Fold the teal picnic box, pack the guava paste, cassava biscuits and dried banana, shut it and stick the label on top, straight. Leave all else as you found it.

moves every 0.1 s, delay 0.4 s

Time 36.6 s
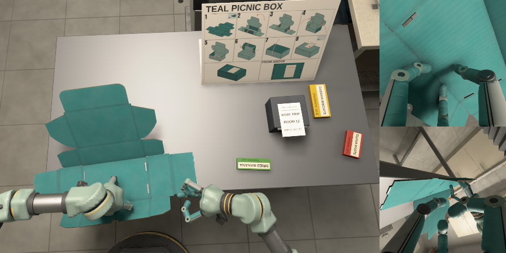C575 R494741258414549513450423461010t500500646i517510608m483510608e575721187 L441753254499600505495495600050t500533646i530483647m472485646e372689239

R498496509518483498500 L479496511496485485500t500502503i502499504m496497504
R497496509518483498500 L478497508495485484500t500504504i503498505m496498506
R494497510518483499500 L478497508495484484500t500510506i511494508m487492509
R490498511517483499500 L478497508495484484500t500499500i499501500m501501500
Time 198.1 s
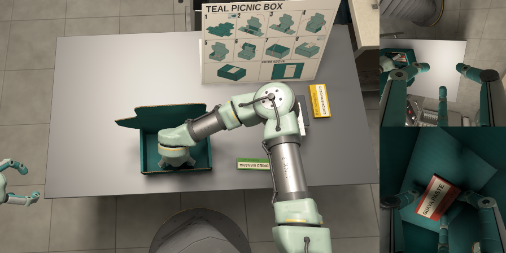C575 R490754290500600500507500400072t500447647i532522646m467522646e552665305 L398686259517598511418521446060t500538647i533481647m467481647e379631183

Rm499500500
hold
hold
R501477499i501500500
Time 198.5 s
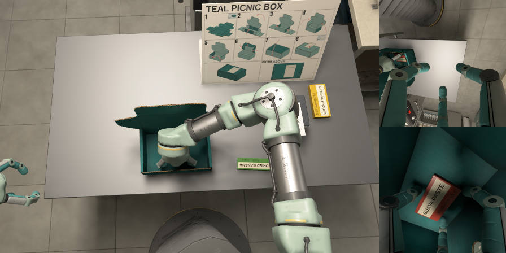C575 R490754290500600500507500400088t500447647i547526646m457526646e552665305 L398686259517598511418521446060t500538647i533481647m467481647e379631183

R502455499i499500500
R505436500500501500500i497499500
R514434498500504500500t500499500i498500500m498501500
R532448497500509500500i498500500
R552466496500514500500t500497500i500501500m497502500e553480496
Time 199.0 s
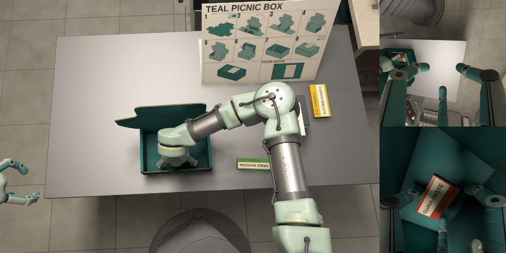C575 R490749290500600500507500400090t500448647i549527646m456525646e553662305 L398686260517598511418521446060t500538647i533481647m467481647e379631183

R566481496500518500500e567489491
R573488497500520500500t500497500i502501500m497502500e573493485
R575491496499521500500
R575492496499521499500t500497500i503502500m497501500
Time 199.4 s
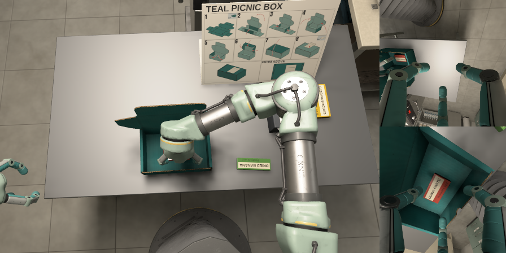C575 R498731290500600500499500400090t500447647i547527646m455526646e563651305 L398686259518598511418521446060t500538647i533481647m467481647e379631183

R574492495500521499500i502501500
R573492495500520499500t500497500i503501500m497501500
R574492496500520500500i502501500
R574492498500521500500t500498500i502501500m498502500
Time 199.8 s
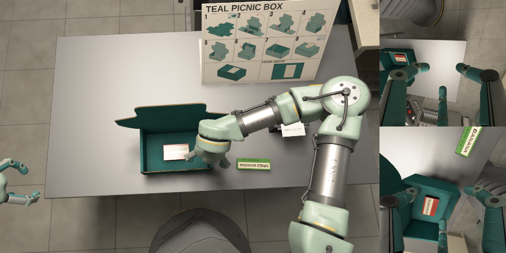C575 R521728289499600500477500403096t500444647i548528646m452528646e588650299 L399686260517598511418521446060t500538647i533481647m467481647e379631183

R574492503500522500500
R572493509500522499500t500498500i502501500m498501500
R569494519500522499500i501501500e546510443
R566495528500522499500t500499500e533511452
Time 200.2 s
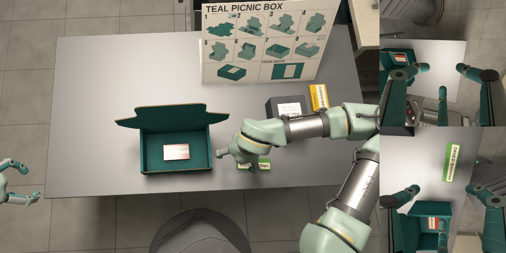C575 R545726288499600500455500411102t500441647i551529646m449529646e614650284 L398686260517598511418521446060t500538647i533481647m467481647e379631183

R561496538500522499500
R557497544500522499500
R553498549500521500500
R552499551500521500500
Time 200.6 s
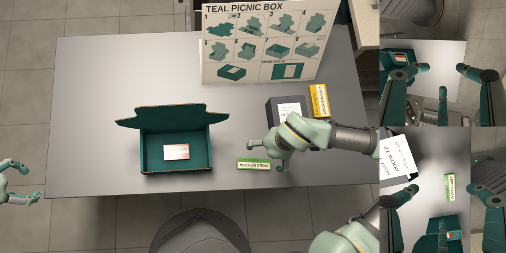C575 R568724293499600500435500424105t500439647i552530647m448530646e631653264 L399686259517598511418521446060t500538647i533481647m467481647e379631183

R551498553500521500500
R551498553501521499500
R550498553501521499500
R550499553501521499500
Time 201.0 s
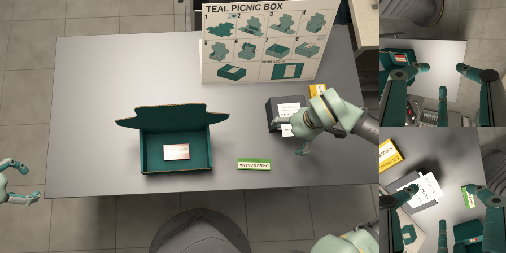C575 R585724309499600499419499442105t500439647i552530647m448530646e634654259 L399686260517598511418520446060t500538647i533481647m467481647e379631183

R549500553501521499500
R547505550501521499500
R537522538501522499500
R525539524501522499500
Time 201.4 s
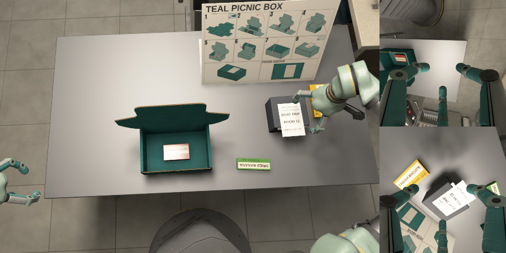C575 R604724328499600499406499465105t500439647i552530647m448530646e632653263 L399686260517598511418520446060t500538647i533481647m467481647e379631183

R513536511501516499500
R506522504
hold
hold
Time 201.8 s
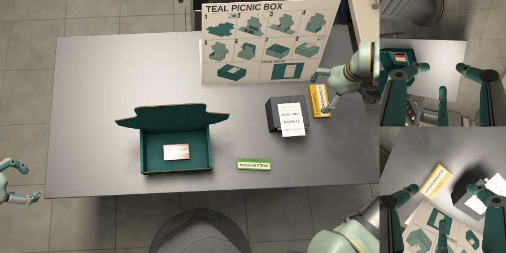C575 R614730340499600499401499486105t500439647i552530647m448530646e625653272 L399686260517598511418520446060t500538647i533481647m467481647e379631183

hold
hold
hold
hold
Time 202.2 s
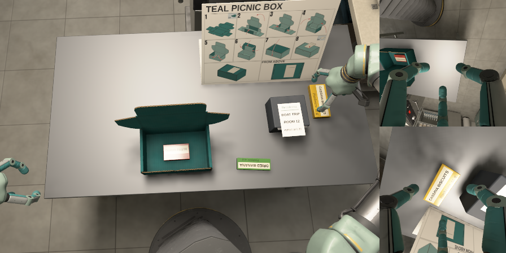C575 R616736341500600500400500493105t500439647i552530647m448530646e623654275 L399686260517598511418520446060t500538647i533481647m467481647e379631183

R498498498
hold
R498497498
hold
hold
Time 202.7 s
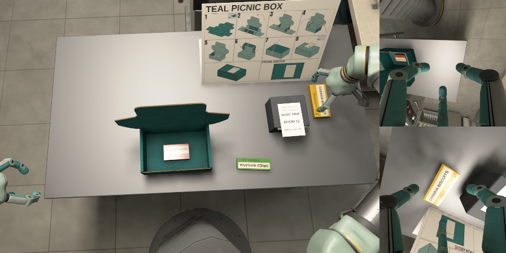C575 R616736342500600500400500493105t500439647i552530647m448530646e623654275 L399686260517598511418520446060t500538647i533481647m467481647e379631183

R499498498
hold
R499506498t500501500m501500500
R500521498
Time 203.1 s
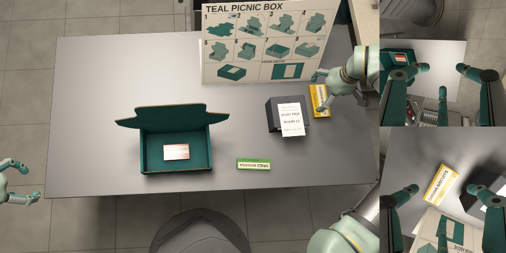C575 R616736341500600500400500493105t500439647i552530647m448530646e623654274 L399686260517598511418520446060t500538647i533481647m467481647e379631183

R500533498
R499537498
R500535498
R499533498
R500526498
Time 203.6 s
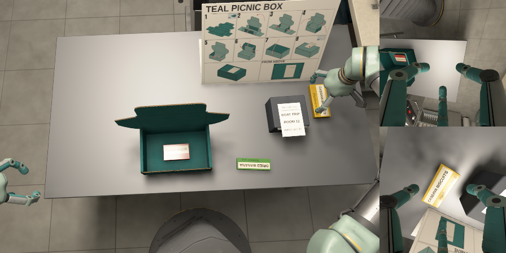C575 R615741341500600500400500493104t500440647i552530647m448530646e622655276 L399686260517598511418520446060t500538647i533481647m467481647e379631183

hold
hold
hold
Rt500505500i495497500m505497500
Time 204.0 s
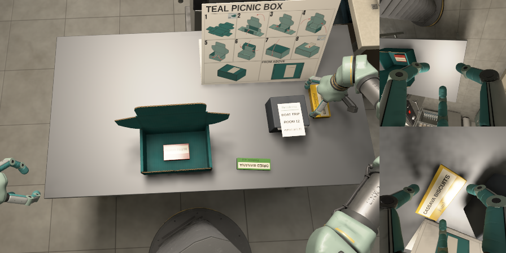C575 R615753341500600500400500493104t500440647i552530647m448530646e618658279 L399686260517598511418520446060t500538647i533481647m467481647e379631183

hold
Rm505497500
Rt500502500i495497500m505497500
Rm505497500
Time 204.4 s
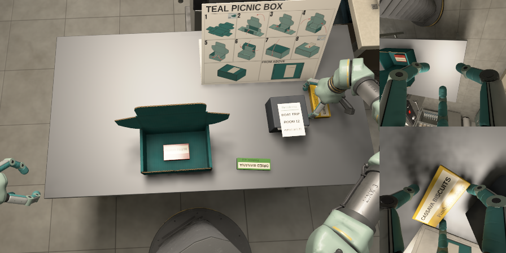C575 R615754341500600500400500493102t500441647i551530646m449530646e618659280 L399686260517598511418520446060t500538647i533481647m467481647e379631183

Rt500502500i496497500m505497500
Rt500503500i496497500m505497500
Rt500504500i496497500m504497500
Rt500504500i495498500m504497500
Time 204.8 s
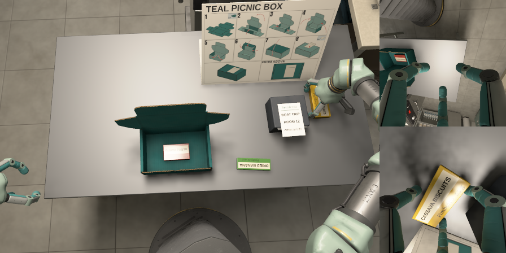C575 R615754341500600500400500493090t500445647i545526646m455526646e618659280 L399686260517598511418520446060t500538647i533481647m467481647e379631183

Rt500505500i495498500m504497500
Rt500505500i496498500m504498500
Rt500499500i496497500m500500501
Rt500499500i496497500m499500500
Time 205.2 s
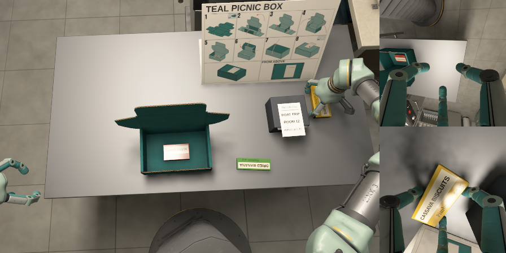C575 R615754341500600500400500493080t500449647i541523646m460523646e618659280 L399686260517598511418520446060t500538647i533481647m467481647e379631183

Ri496497500
Ri496497500
Ri496497500
Rt500504499i497498499m504498499
Rt500508499i494496498m509495499
Rt500511499i490493497m512493498
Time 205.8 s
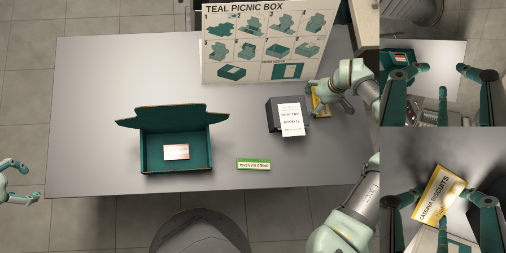C575 R615754341500600500400500493075t500449647i535521647m461522646e618659280 L399686260517598511418520446060t500538647i533481647m467481647e379631183

Rm509494498
Rt500512499i491491498m507493499
Rt500513499i494492499m504493499
Rt500511499i495491498
hold
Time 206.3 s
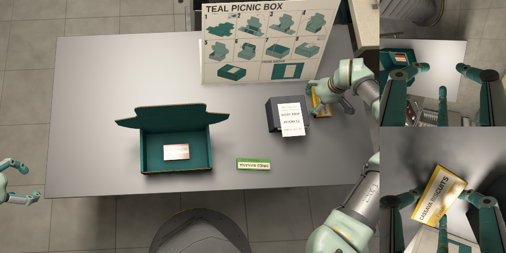C575 R615754341500600500400500493067t500451646i530520646m468521646e618659280 L399686260517598511418520446060t500538647i533481647m467481647e379631183

hold
R500475499500499500500i496490498m503492499
R500452499500497500500
R499432498500492500500
R497427495500487500500
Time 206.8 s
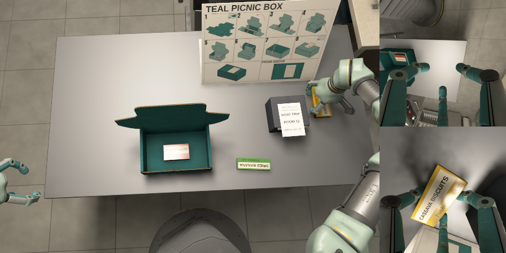C575 R615754341500600500400500493064t500451647i529519646m469520646e618659280 L399686260517598511418520446060t500538647i533481647m467481647e379631183

R488434484500482500500i497490498m502493498
R477445473500479500500
R465464460500478500500i492494498m507495498
R457480452500479500500
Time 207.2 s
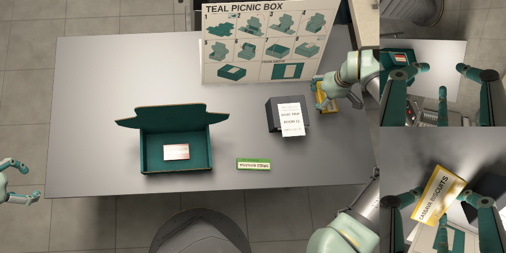C575 R615738341500600500401500486064t500451647i529519646m469519646e623654275 L399686260517598511418520446060t500538647i533481647m467481647e379631183

R452491446500480500500
R450496444500481500500e510502482
R449498443499481500500i495492498m503494499e508503485
R449498443499481501500e505504491
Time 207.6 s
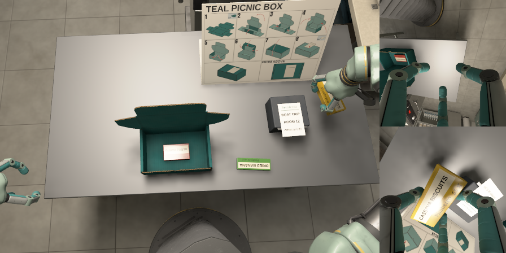C575 R606724331500600500407500464063t500451647i528519646m471519645e630652265 L399686260517598511418520446060t500538647i533481647m467481647e379631183

R449498443499481501500
R449498444500481501500
R446498447500481500500i496491498
R443498451500480500500
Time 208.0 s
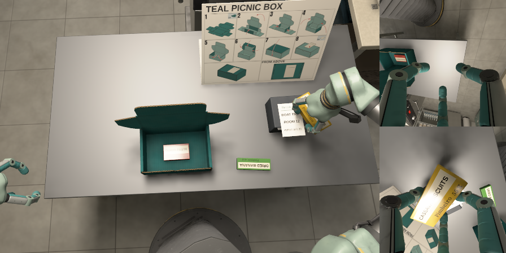C575 R590723314500600500417501445062t500451647i527519646m471519645e634653259 L399686260517598511418520446060t500538647i533481647m467481647e379631183

R439499458499480500500
R435499466499479501500
R431499476499479501500i497491498m502493499
R428498485500480501500e441496563
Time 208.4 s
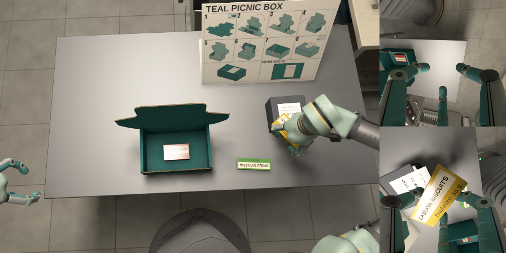C575 R573723297500600501430501428062t500451647i527519646m472519645e633653262 L399686260517598511418520446060t500538647i533481647m467481647e379631183

R426498492500480500500e431495564
R426498497500481500500e425494559
R426498499500481500500e422496552
R426498500500481501500e421497543
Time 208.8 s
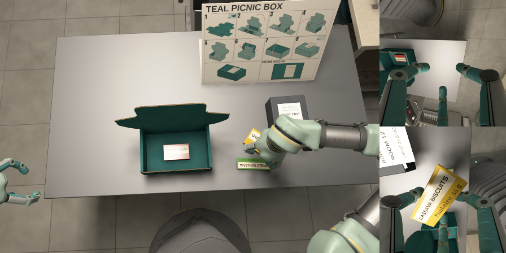C575 R551723288500600500449500414062t500451647i527519646m471519646e620652278 L399686260517598511418520446060t500538647i533481647m467481647e379631183

R426498501500481501500e421498536
R426498501500481501500e421499529
R426498501500481500500e421499523
R427500501500481500500i498490498m501493499e421499516
